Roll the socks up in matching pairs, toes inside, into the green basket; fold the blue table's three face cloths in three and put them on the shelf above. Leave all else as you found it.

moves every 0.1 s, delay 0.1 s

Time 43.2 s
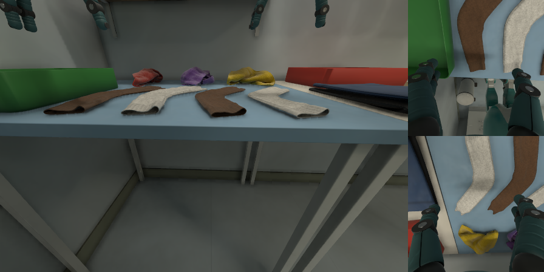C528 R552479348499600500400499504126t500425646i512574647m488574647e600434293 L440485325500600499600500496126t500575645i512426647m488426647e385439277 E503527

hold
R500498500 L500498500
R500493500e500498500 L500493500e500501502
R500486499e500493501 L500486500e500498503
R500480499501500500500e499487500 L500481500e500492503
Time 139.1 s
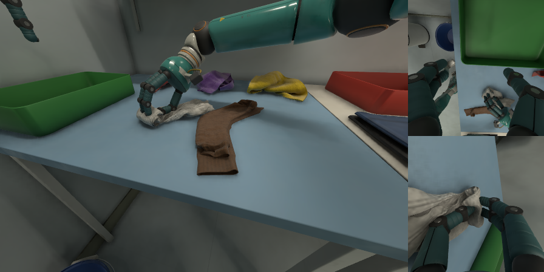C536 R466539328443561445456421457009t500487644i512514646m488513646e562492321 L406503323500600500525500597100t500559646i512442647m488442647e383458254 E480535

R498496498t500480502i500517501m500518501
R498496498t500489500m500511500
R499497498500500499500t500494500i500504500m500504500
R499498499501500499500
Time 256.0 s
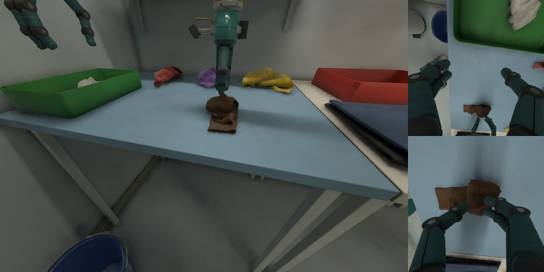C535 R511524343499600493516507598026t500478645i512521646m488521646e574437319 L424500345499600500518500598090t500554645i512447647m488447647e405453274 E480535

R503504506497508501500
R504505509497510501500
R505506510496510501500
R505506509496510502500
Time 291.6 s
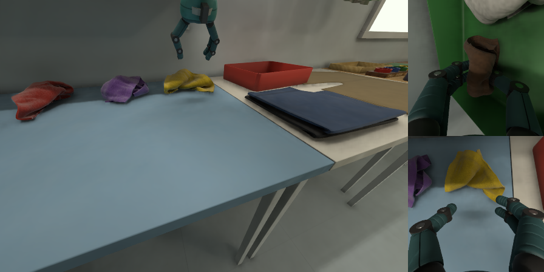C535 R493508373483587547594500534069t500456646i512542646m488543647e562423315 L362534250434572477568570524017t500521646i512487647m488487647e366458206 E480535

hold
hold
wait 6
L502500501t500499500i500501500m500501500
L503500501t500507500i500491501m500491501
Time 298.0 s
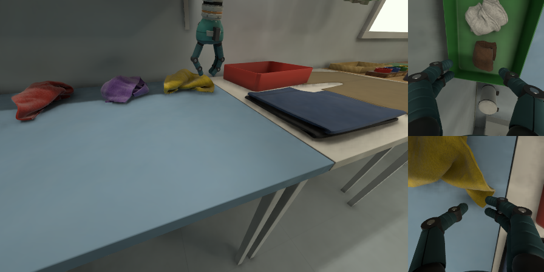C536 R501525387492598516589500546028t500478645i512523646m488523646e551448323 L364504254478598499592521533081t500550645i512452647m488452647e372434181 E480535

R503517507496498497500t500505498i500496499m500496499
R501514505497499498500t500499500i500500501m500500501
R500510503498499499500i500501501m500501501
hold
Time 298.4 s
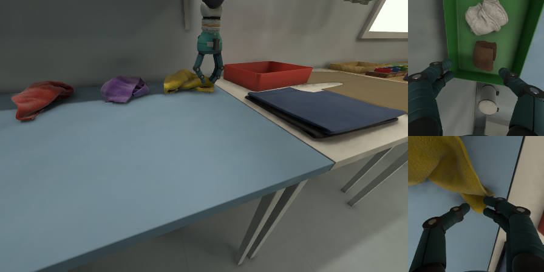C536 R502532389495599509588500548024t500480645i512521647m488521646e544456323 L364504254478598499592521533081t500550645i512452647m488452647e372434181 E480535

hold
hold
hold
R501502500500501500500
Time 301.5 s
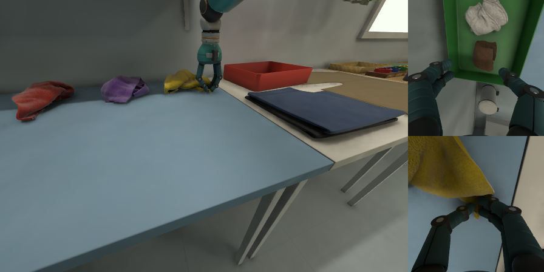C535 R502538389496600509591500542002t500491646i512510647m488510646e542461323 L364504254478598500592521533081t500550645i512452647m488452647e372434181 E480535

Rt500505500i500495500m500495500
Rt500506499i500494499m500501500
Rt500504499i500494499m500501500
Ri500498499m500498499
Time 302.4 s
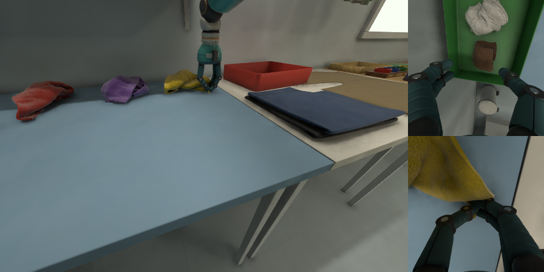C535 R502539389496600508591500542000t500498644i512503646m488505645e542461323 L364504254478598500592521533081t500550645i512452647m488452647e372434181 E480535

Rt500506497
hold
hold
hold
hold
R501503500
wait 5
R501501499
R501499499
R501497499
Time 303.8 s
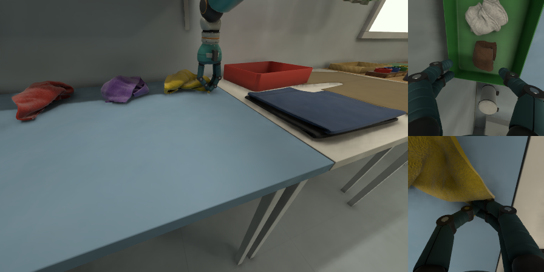C535 R502538389496600508591500542000t500499644i512503646m488504645e542460323 L364504254478598499592521533081t500550645i512452647m488452647e372434181 E480535

R501494498m500497499
R501491498
R501491498
R501492498
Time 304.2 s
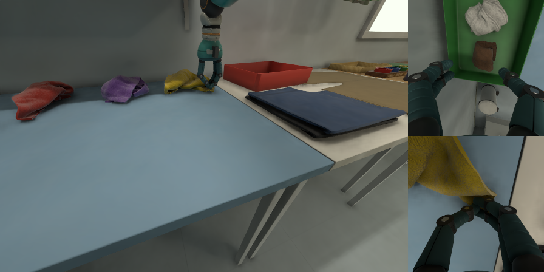C536 R503535388496600508591500542000t500499644i512503646m488504645e544457323 L364504254478598500592521533081t500550645i512452647m488452647e372434181 E480535

R501493499
R500495499t500503498i500496498m500498499
R500497499
hold
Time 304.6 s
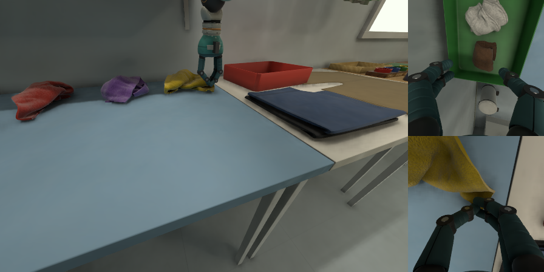C536 R503533388496600508591500542000t500499644i512503646m488504645e546455323 L364504254478598500592521533081t500550645i512452647m488452647e372434181 E480535

Rt500505498i500495498m500497499
R500500500t500499500i500499500m500501500
hold
Rt500499500i500499500
Rt500499500i500500499m500501501
R500500500499501499500t500492501i500507501m500507502
R499500501499503499500t500480502i500519502m500517502
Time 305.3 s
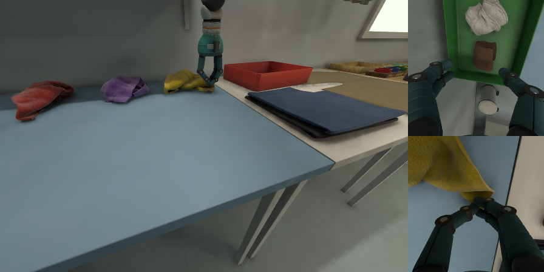C536 R503532388496600508591500541000t500497644i512504646m488505646e546455323 L364504254478598499592521533081t500550645i512452647m488452647e372434181 E480535

R498500501499504499500t500474501i500522501m500521501
R498500501499504499500t500480500i500520500m500518500
R499500501499504499500
R499500500499504499500
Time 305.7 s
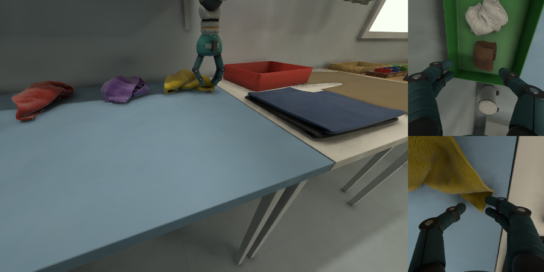C536 R502532388499600506593499535040t500471645i512528647m488528647e542457323 L364504254478598499592521533081t500550645i512452647m488452647e372434181 E480535

R499499501499504499500i500502500
R499499501500504499500t500500501
R499500501499503499500i500499500
R499499501499503499500t500501500
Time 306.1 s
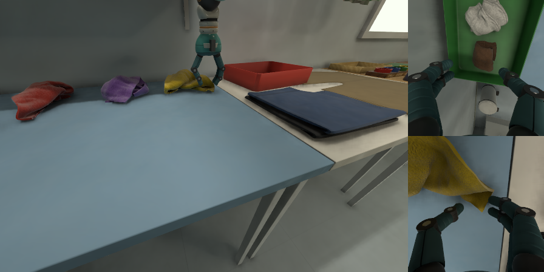C536 R502532388500600505595498531043t500469646i512530647m488529647e540458322 L364504254478598499592521533081t500550645i512452647m488452647e372434181 E480535

R498500501499504499500
R498499501499504499500
R499500501499504499500
R499500501499504499500
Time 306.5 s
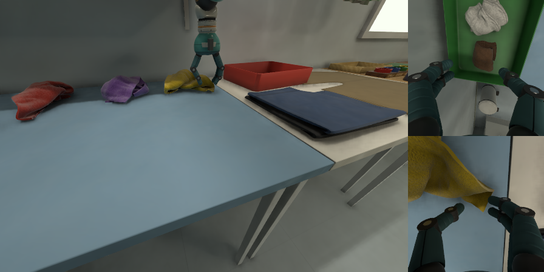C536 R501532389502600503597497525042t500470646i512529647m488529647e535461321 L364504254478598499592521533081t500550645i512452647m488452647e372434181 E480535

R499500501500504499500
R499499501500503499500e482512493
R500499500e483513494
hold
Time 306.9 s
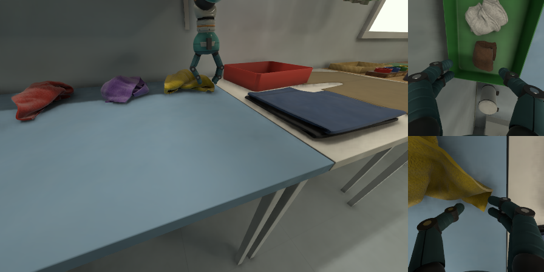C536 R501532389503600502598496521042t500470645i512529647m488529647e526467318 L364504254478598499592521533081t500550645i512452647m488452647e372434181 E480535

hold
R500500500500500500500
Ri500499500m500499500
R500501501501500500500t500504499i500496499m500497499e509493504
R500503502502500500500t500502500i500498500m500497500e518486508
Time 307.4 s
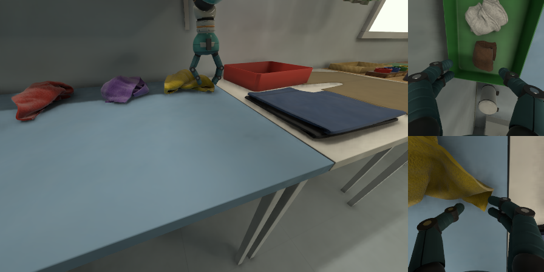C536 R501532389503600503598496521041t500470645i512528647m488529647e528466319 L364504254478598499592521533081t500550645i512452647m488452647e372434181 E480535

R501505501503500501500t500503499i500497499m500497499e520484509
R501508500503500501500t500499500i500499500m500500501e519488506
R500505501503500501500t500500501i500501500m500499500
R500509499502500501500t500499501i500501500
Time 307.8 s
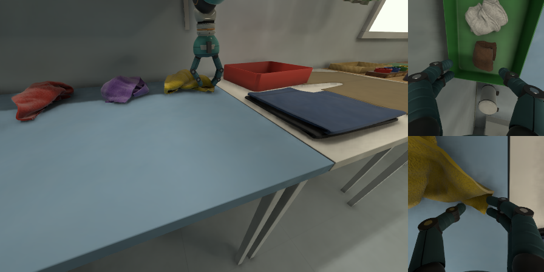C536 R501533390503600507598496520036t500473645i512526646m488527646e534461321 L364504254478598500592521533081t500550645i512452647m488452647e372434181 E480535

R500507501
R500508500
R500508500
R500506500
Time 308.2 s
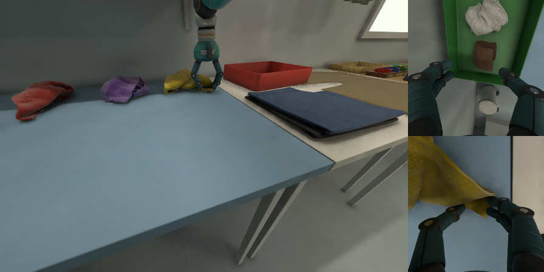C536 R501537390502600508598497520037t500472646i512527646m488526647e536462322 L364504254478598499592521533081t500550645i512452647m488452647e372434181 E480535

R499505500
R500504500m500501500
hold
hold
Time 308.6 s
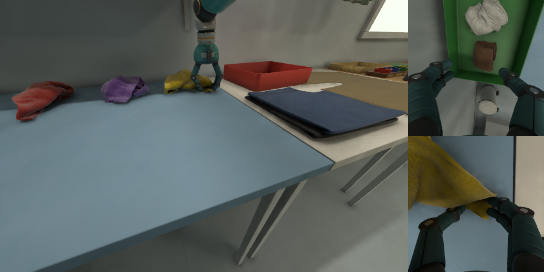C535 R501538390501600509598497520036t500473645i512527646m488526646e535463322 L364504254478598500592521533081t500550645i512452647m488452647e372434181 E480535

hold
Rt500505500i500496500m500496500
R500503500500500499500
Ri500496500m500496500
Rt500504500i500496500m500496500
Rt500504500i500496500m500496500
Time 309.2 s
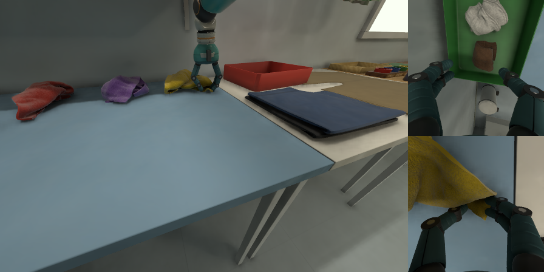C535 R501538390502600509598497520028t500477645i512523646m488523646e535463322 L364504254478598499592521533081t500550645i512452647m488452647e372434181 E480535

R501504500500500499500t500504500i500496500m500496500
Rt500504500i500496500m500496500
Rt500504500i500496500m500496500
Ri500496500m500496500
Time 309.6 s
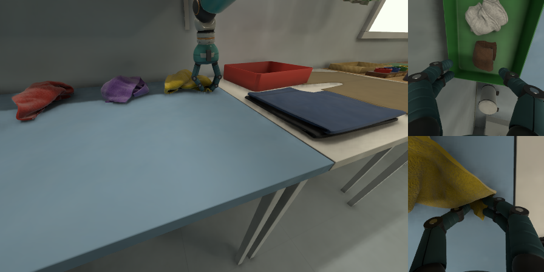C535 R501538390502600509598496520019t500482645i512518646m488518646e535463321 L364504254478598500592521533081t500550645i512452647m488452647e372434181 E480535

Rt500503500i500495500
R501504499500500499500t500503501m500497501
Rt500503501i500495500m500497501
Rt500503500i500495500m500496500
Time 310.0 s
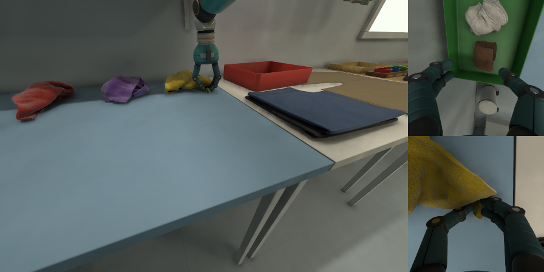C535 R501538390503600509598496520011t500486645i512514646m488515646e535463321 L364504254478598500592521533081t500550645i512452647m488452647e372434181 E480535

R501504500499500499500t500504500i500495500m500495500
Rt500504500i500495500m500495500
Rt500504500i500495500m500496500
Rt500504500i500495500m500495500
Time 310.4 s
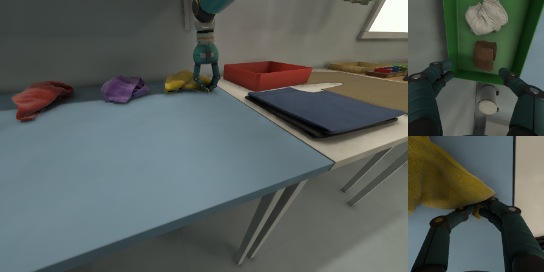C535 R501538390503600509598495520004t500489645i512509647m488511646e534464321 L364504254478598500592521533081t500550645i512452647m488452647e372434181 E480535

Rt500505500i500494500m500495500
Rt500500499i500493499m500494500
Rt500502499i500497498m500498499
Rt500507497i500494497m500495498
Rt500511496i500492496m500493497
R500504499t500512495i500491496m500492496
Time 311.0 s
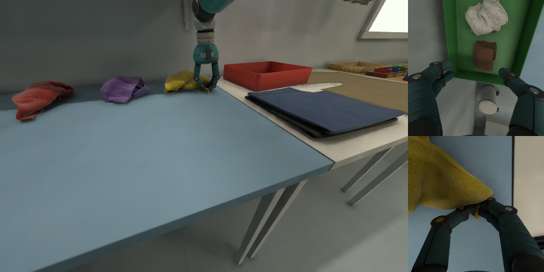C535 R501538390503600509598495520000t500490646i512506647m488509647e534463321 L364504254478598500592521533081t500550645i512452647m488452647e372434181 E480535

R500502499m500492497
R500501499
R500500499
R501498499
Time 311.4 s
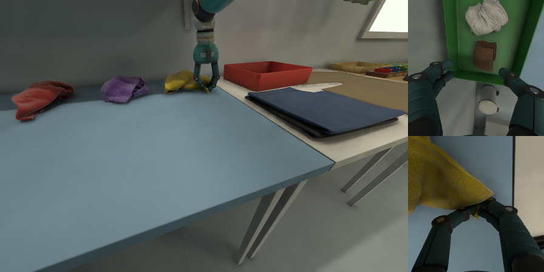C535 R501538390503600508598495520000t500491646i512506647m488508647e534463321 L364504254478598499592521533081t500550645i512452647m488452647e372434181 E480535

R501497499
R501496499502500500500
R501494497504499501500
R502490493505498503500
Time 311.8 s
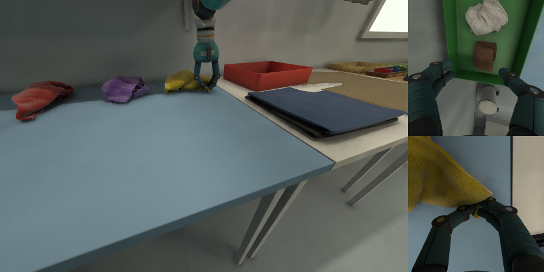C536 R501537389503599510598495520000t500491646i512506647m488508647e537460322 L364504254478598500592521533081t500550645i512452647m488452647e372434181 E480535

R503486491507498503500
R503485490507498503500
R502486489506498503500
R502486489505498503500
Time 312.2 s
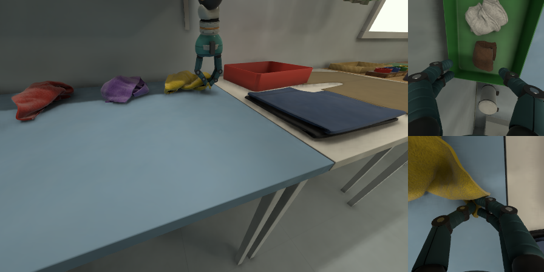C536 R502531386499598520597497523000t500491646i512506647m488508647e548447323 L364504254478598500592521533081t500550645i512452647m488452647e372434181 E480535

R501486489505498503500
R501486489505499503500
R501486488505499502500
R501486488505498502500
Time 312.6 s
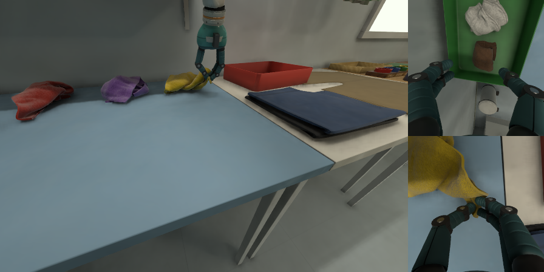C536 R503524380494595529597499525000t500491646i512506647m488508647e558435320 L364504254478598499592521533081t500550645i512452647m488452647e372434181 E480535

R500486489504498502500e509481493
R500488490503499502500e508485494
R500489491503499501500e510491496
R500492493502499501500e510495497
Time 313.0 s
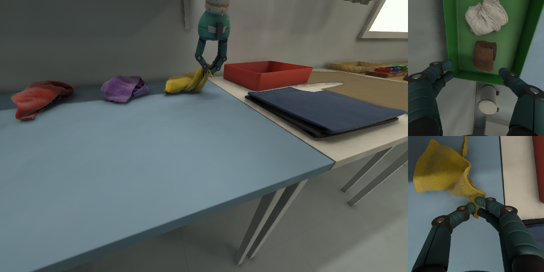C535 R505518375491593535597500526000t500491646i512506647m488508647e565429317 L366504254478598500592521532081t500550645i512452647m488452647e373434181 E480535

R499494495501500501500e508498498
R500498497501500500500e504501500
hold
hold
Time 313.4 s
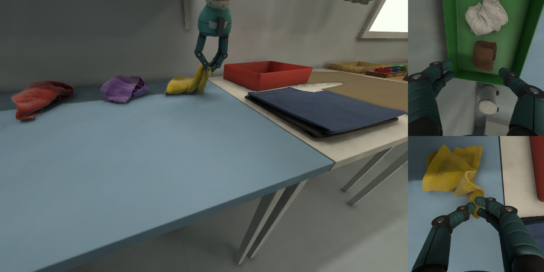C535 R505516374490593536596500527000t500491646i512506647m488508647e567428317 L366504254478598500592521532081t500550645i512452647m488452647e373434181 E480535

hold
hold
R500495497 L503499503499497499500i500501500m500501500
R500490494501499501500 L507497506498494499500t500496501i500504500m500504500
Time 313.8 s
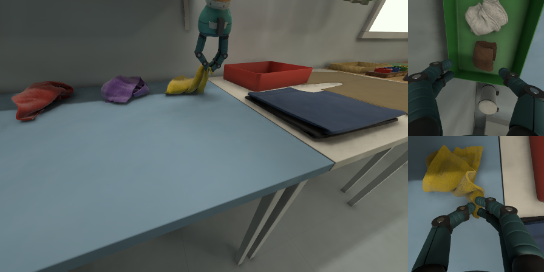C536 R503517374490593536596500527000t500491646i512506647m488508647e565429318 L365504254478598499592521533081t500550645i512452647m488452647e372434181 E480535

R500483490503498501500 L511496511498491498500
R500478486503497501500 L514495514497488496500t500496500i500504500m500505500
R499475485503497501500 L516494516496486495500i500504500m500504500
R498476485503497501500 L516495516496486495500t500498500
